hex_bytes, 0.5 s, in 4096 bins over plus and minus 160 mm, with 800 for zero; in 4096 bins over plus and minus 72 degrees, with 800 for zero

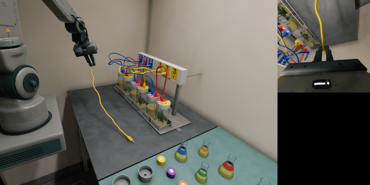R -253 242 853, 17 90 40, -97 22 -9, 12. Base. Camera 495, 3 43 90, 100 -6 0

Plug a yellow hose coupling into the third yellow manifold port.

A2354846973383498CFFB800800800
